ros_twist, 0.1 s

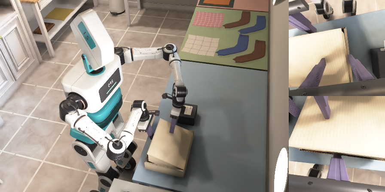R 370 8 79, 23 3 -97, 14 -99 0, 0. L 464 103 116, -9 -17 -98, -16 98 -15, 71. Base. Camera 890 -931 1452, -36 62 -69, 89 44 -7

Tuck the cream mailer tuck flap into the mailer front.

right_twist: {linear: {x: 0.003, y: 0.001, z: 0.001}, angular: {x: 0.00, y: 0.00, z: 0.00}}
right_gripper: {position: 0.000}
left_twist: {linear: {x: -0.004, y: 0.003, z: -0.006}, angular: {x: 0.00, y: 0.00, z: 0.00}}
left_gripper: {position: 0.071}
cmd_vel: {linear: {x: 0.000, y: 0.000}, angular: {z: 0.00}}
